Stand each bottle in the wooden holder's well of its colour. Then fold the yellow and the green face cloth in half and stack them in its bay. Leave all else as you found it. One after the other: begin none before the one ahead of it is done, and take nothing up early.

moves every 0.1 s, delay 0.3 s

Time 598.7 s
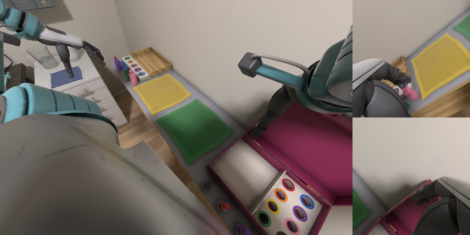C555 R558561292500600500571500571096t515488623i521606624m504606625e601512232 L421569354500600500429500429096t515512623i521394624m504394625e391567287

hold
B500502500
B499507499
B499515498
B498522497
B497529496
B497536495
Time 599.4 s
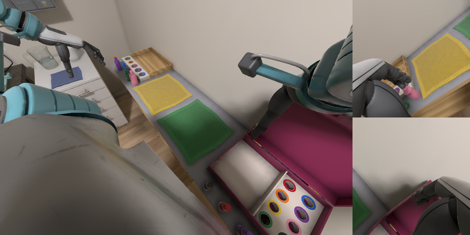C555 R558561292500600500571500571096t515488623i521606624m504606625e601512233 L421568354500600500429500429096t515512623i521394624m504394625e390568288

B497542494
B496547494
B495552493
B495557492
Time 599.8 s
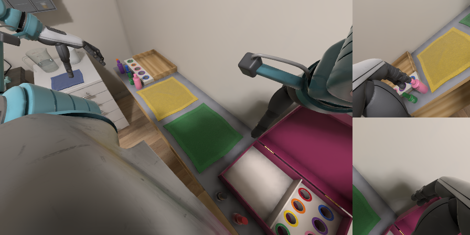C555 R558561292500600500571500571096t515488623i521606624m504606625e601512233 L421568354500600500429500429096t515512623i521394624m504394625e391567288

B495561492
B495564492
B494567491
B494569490
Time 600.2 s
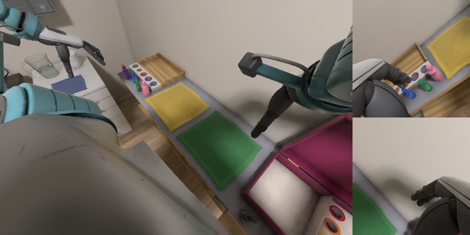C555 R558561292500600500571500571096t515488623i521606624m504606625e601512233 L421569354500600500429500429096t515512623i521394624m504394625e391567288

B494569490
B494569491
B494569491
B494569491
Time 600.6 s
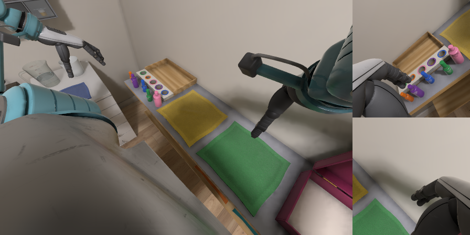C555 R558561292500600500571500571096t515488623i521606624m504606625e604512230 L421569354500600500429500429096t515512623i521394624m504394625e394567285

B495567491
B495563491
B495560492
B495556493
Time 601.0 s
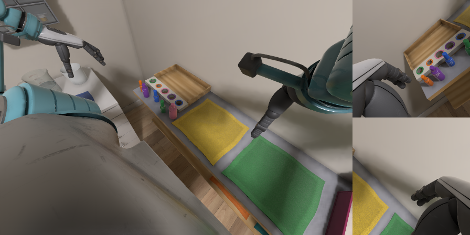C555 R558561292500600500571500571096t515488623i521606624m504606625e604512230 L421569354500600500429500429096t515512623i521394624m504394625e394567285

B495551493
B496546493
B497540494
B497534496
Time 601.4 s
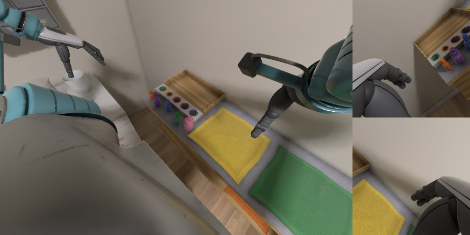C555 R558561292500600500571500571096t515488623i521606624m504606625e601512232 L421569354500600500429500429096t515512623i521394624m504394625e391567287

B497528497
B498521497
B499513498
B500506499
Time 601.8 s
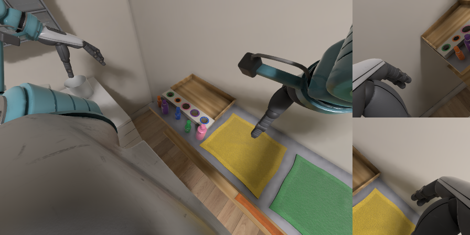C555 R558561292500600500571500571096t515488623i521606624m504606625e602512231 L421569354500600500429500429096t515512623i521394624m504394625e392567286

hold
hold
hold
hold
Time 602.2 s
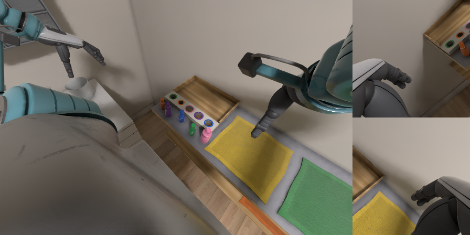C555 R558561292500600500571500571096t515488623i521606624m504606625e601512232 L421569354500600500429500429096t515512623i521394624m504394625e391567287

hold
R500501500
Re500499500 L500501500e500498498
Le499496496
Re499494499 Le499495495
Re499493499 Le499494494
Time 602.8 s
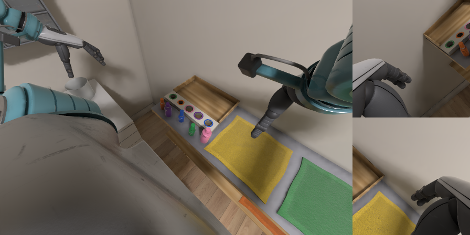C555 R558562292500600500571500571096t515488623i521606624m504606625e601512233 L421569354500600500429500429096t515512623i521394624m504394625e391568287

Re499491498 Le499492493
R500501500e498491498 Le499491492
Re498491499 Le499490492
Re498490499 Le499489492
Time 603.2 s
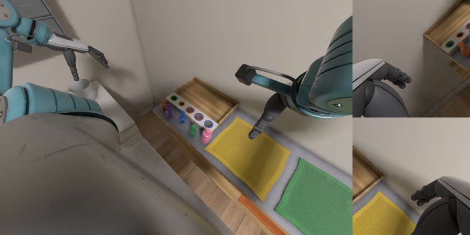C555 R560568294500600500571500571096t515488623i521606624m504606625e602515234 L423575356500600500429500429096t515512623i521394624m504394625e392571287

Re498490499 Le499489492
Re498491499 Le500489492
Re498490499 Le500488492
Re497489499 Le500488492
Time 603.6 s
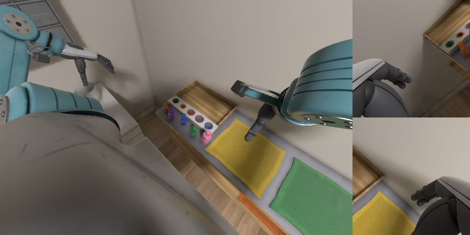C555 R562576296500600500571500571096t515488623i521606624m504606625e604518235 L425583358500600500429500429096t515512623i521394624m504394625e394574285

Re497490499 Le500488493
R500500500e498491499 Le501489493
Re498491499 Le501489494
Re498493500 L500499500e501491495
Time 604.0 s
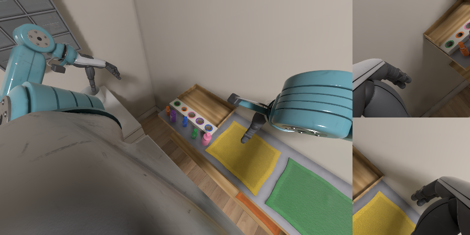C555 R565585298500600500571500571096t515488623i521606624m504606625e605523237 L427592360500600500429500429096t515512623i521394624m504394625e396578284

R500499500 Le500493497
hold
hold
hold
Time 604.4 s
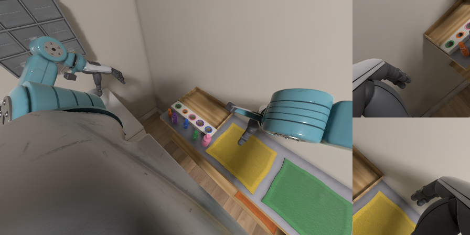C555 R566591300500600500571500571096t515488623i521606624m504606625e605527239 L429599362500600500429500429096t515512623i521394624m504394625e398581284

hold
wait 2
Le504504502
R500500500 Le511514506
Le516521510
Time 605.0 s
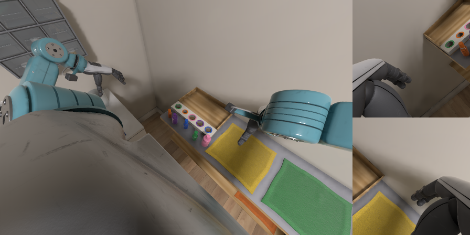C555 R566591300500600500571500571096t515488623i521606624m504606625e605527239 L429599362500600500429500429096t515512623i521394624m504394625e398581284

Le518522512
Le519520512
Le518517513
hold
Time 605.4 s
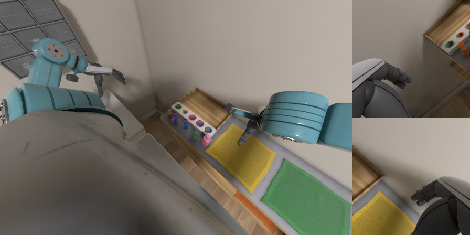C555 R566592300500600500571500571096t515488623i521606624m504606625e605527239 L429599362500600500429500429096t515512623i521394624m504394625e404588287

hold
hold
R505500498t500501501i500499501m500498500 L506500500t500499500i500501500m500502500e498498499
R512500495t500507501i500493501m500493500 L515500500500501500500t500493501i500507501m500507500e495495497
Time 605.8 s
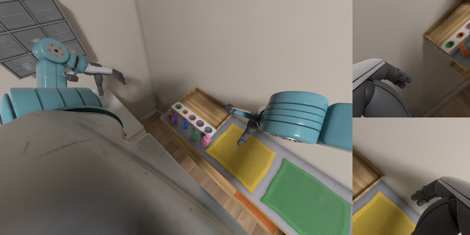C555 R566592300500600500571500571096t515488623i521606624m504606625e605527239 L429599362500600500429500429096t515512623i521394624m504394625e409593290

R524500491t500511501i500488501m500488500 L528499499500502500500t500489501i500512501m500512500e497496500
R534500487500501500500t500514501i500486501m500488500 L540499499500502500500t500485501i500514501m500512500
R541500484t500513500i500488500m500488500 L548499499500502500500t500487500i500512500m500512500
R545500483t500512500i500489500m500488500 L552500499500502500500t500488500i500511500m500512500
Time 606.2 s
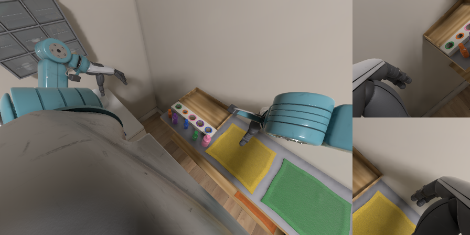C555 R570592299500600500570500571094t515492624i521600625m504602625e609527234 L433599362500600500429500430094t515508624i521399625m504398625e408592290

R547500482t500511500i500490500m500488500 L554500499500503499500t500487500i500511500m500512500
R547500482500501500500t500506500i500496500m500495500 L554499499500503499500t500487500i500511500m500512500
R543500483t500504500i500496500m500495500 L554499499501503499500t500489500i500512500m500512500
R537500486t500507499i500495499 L553500499t500491500i500507500m500511500
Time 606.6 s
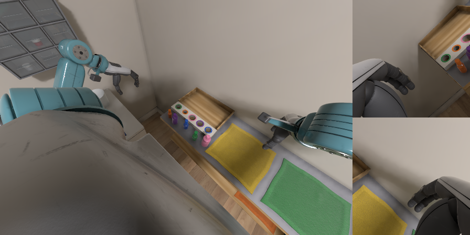C555 R585592293500600500571500570066t515507624i521586626m504588625e616527222 L451599362499600500427499432066t515493624i521414626m504412625e409592294

R527500490t500501500i500498500m500498500 L553502499500502499500t500498500i500506500m500505500
R517499494t500506500i500495500m500497500 L552506499500503499500t500498500m500504500
R508499497t500498500i500501500m500499500 L545519500500504499500m500501500
L535533500500504499500t501490498i500507498m500504499
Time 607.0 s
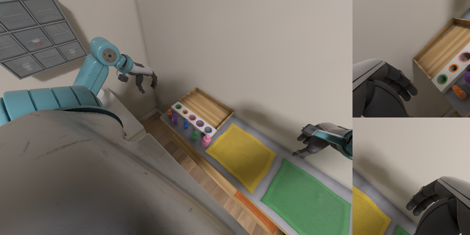C555 R605592285500600500572500570048t515516624i521578625m504580625e622529204 L477599361500600500424500435036t515479625i521428626m504428625e414590309

Rt500497500i500503500m500501500 L521545500500503499500t500499500i500502500m500501500
L509551500500503500500t500499500i500499500
L502551500500503500500t499503501
L500545500m500499500
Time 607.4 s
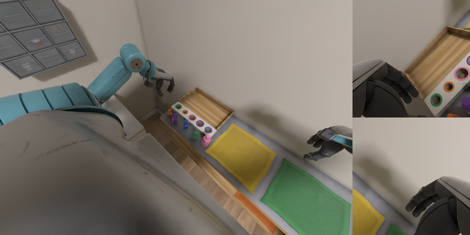C555 R608592284500600500572500570047t515516624i521578625m504578625e622529202 L494607361500600500421500439030t515476624i521431625m504431625e418590315

L499533500500501499500
L499520500
L499510500501501500500
L500503500
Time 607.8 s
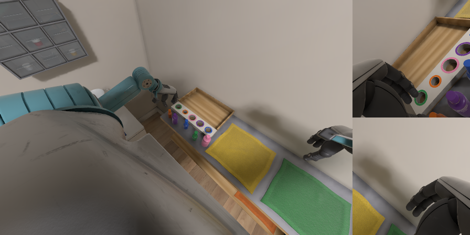C555 R608592284500600500572500570050t515514624i521579625m504579625e622529202 L496630361500600500419500441031t515476625i521431625m504431625e419596306

L500500500500500500500
hold
L500500500
L500503500
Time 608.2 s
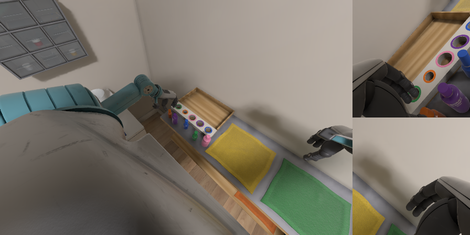C555 R608592284500600500572500570050t515514624i521579625m504579625e622529202 L496633361500600500418500442031t515476625i521431625m504430625e419597305

L499508499
L499514499
L499517499t500496500i500502500m500503500
L499515499t500494500i500505500m500505500
L500511500t500494500m500505500
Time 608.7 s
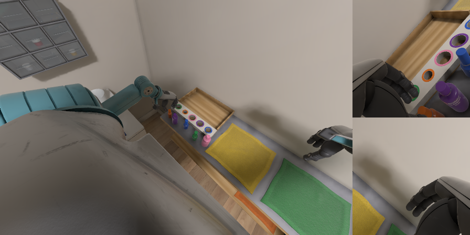C555 R608592284500600500572500570050t515514624i521579625m504579625e622529202 L496636361500600500418500442031t515476625i521431625m504430625e419597304

L500505500t500495500i500505500m500505500
L500501500t500495500i500505500m500505500
Lt500495500i500505500m500505500
Lt500495500i500505500m500505500
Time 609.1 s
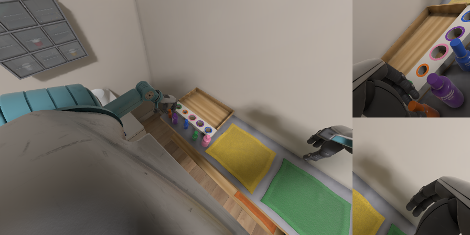C555 R608592284500600500572500570050t515514624i521579625m504579625e622529202 L496641360500600500418500442021t515471625i521435625m504435625e420599302

Lt500495500i500505500m500505500
Lt500500499i500503500m500500499
Lt500495498i500502499m500501499
L500501500t501490497i500504498m500502499
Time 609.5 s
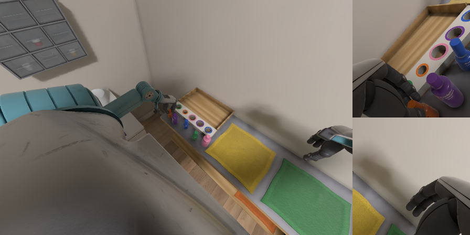C555 R608592284500600500572500570050t515514624i521579625m504579625e622529202 L496641360500600500418500442011t515466625i521441626m504441626e420599302

Lt501489497m500503499
Lt501492498
L500497500t500493498
L500492500
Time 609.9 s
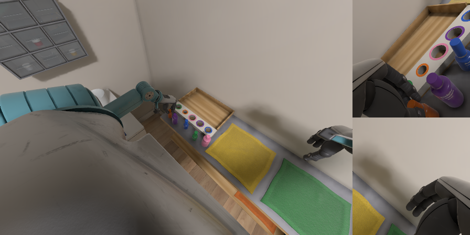C555 R608592284500600500572500570050t515514624i521579625m504579625e622529202 L496641360500600500418500442009t515465624i521441625m504441625e420599302

L504484501
L511476502
L522476505
L536486508
